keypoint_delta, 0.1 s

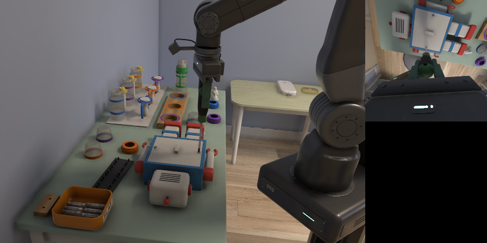R 73 337 811, 0 100 0, -18 0 98, 31. Base. Camera 585, 2 45 89, 100 -4 0

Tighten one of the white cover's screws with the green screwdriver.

R501506499498500510502500492 B500500500
